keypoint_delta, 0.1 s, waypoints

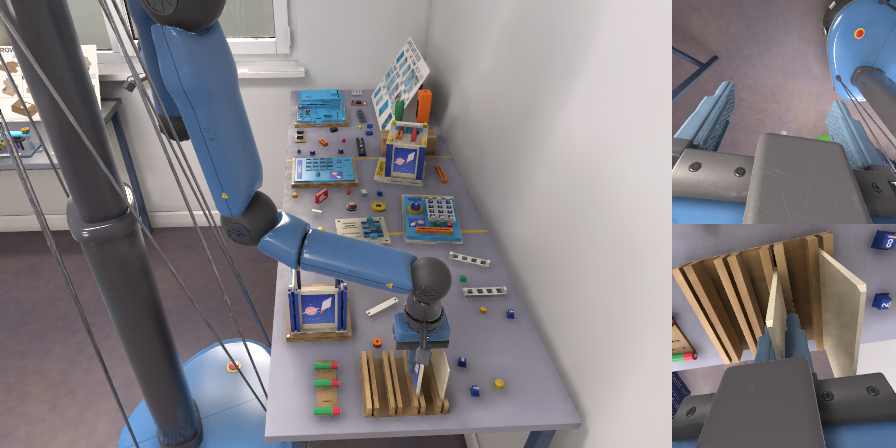R 154 780 586, 0 100 0, 100 0 4, 7. L -498 627 1341, 0 100 0, 42 0 -91, 94. Base. Camera 846, 0 60 80, 100 0 0

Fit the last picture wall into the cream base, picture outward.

R499488501508501500494500500 L499500500501499500501500500 B500501500
